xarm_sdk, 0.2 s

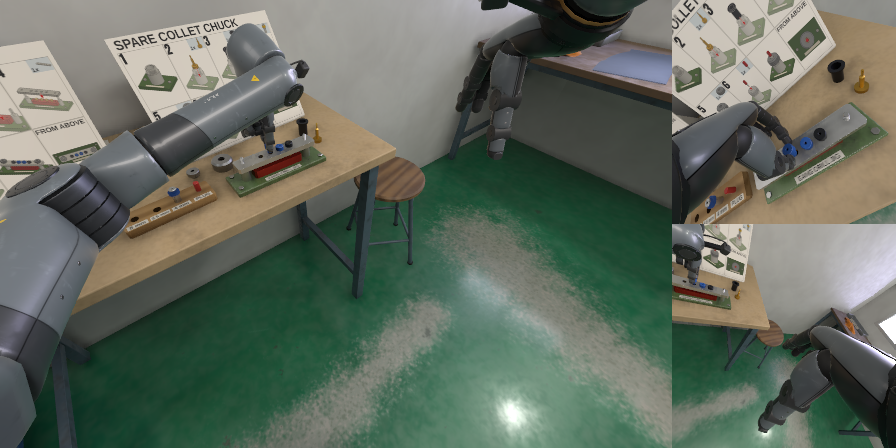R 498 -160 270, 0 0 -100, 100 0 0, 96, tips 17 -13 122, 29 106 123, 6 107 125, -18 107 121. L 727 209 85, -11 -12 -99, -74 -66 17, 4, tips 17 -32 123, 25 -63 124, 6 -44 67, -13 -42 60. Base. Camera 130 6 456, 69 5 -73, 7 -100 0
right.set_servo_cartesian([498.5, -159.8, 269.6, -179.9, 0.0, 90.0])
right.set_gripper_position(850)
right.move_thumb(16.8, -12.7, 121.9)
right.move_index(29.1, 106.0, 123.5)
right.move_middle(5.6, 107.0, 124.6)
right.move_ring(-18.0, 106.8, 121.1)
left.set_servo_cartesian([726.9, 209.0, 85.1, 170.4, -0.8, -48.1])
left.set_gripper_position(38)
left.move_thumb(16.9, -32.5, 123.1)
left.move_index(24.9, -62.6, 124.5)
left.move_middle(5.6, -43.9, 67.3)
left.move_ring(-13.4, -41.6, 60.4)
base.move(0.0, 0.0, 0.0)

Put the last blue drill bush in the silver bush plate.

right.set_servo_cartesian([498.2, -160.1, 269.8, -180.0, 0.0, 90.0])
left.set_servo_cartesian([727.1, 208.9, 82.9, 170.4, -0.8, -48.1])
left.set_gripper_position(0)
left.move_thumb(17.9, -36.6, 122.0)
left.move_index(25.0, -58.2, 123.3)
left.move_middle(5.6, -43.9, 67.2)
left.move_ring(-13.2, -41.7, 60.4)
